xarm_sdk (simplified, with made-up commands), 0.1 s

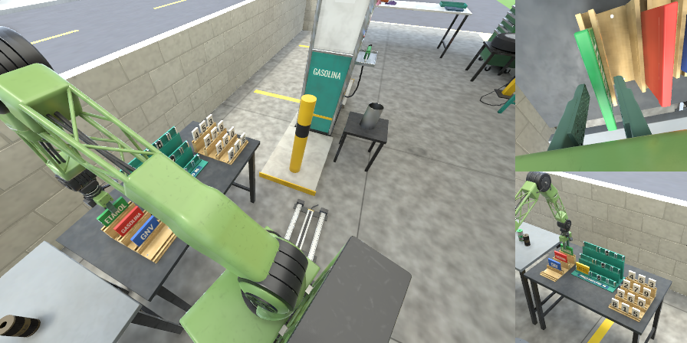R 819 210 141, 0 0 -100, -96 -27 0, 34. Base. Camera -8 136 966, 44 -50 -75, -75 -66 0
arm.set_servo_cartesian([819.3, 210.4, 141.2, 179.9, 0.0, -74.1])
arm.set_gripper_position(281)
base.move(0.0, 0.0, 0.0)

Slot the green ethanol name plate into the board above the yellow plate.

arm.set_servo_cartesian([818.8, 209.5, 131.9, 180.1, 0.1, -74.1])
base.move(0.0, 0.2, 0.0)
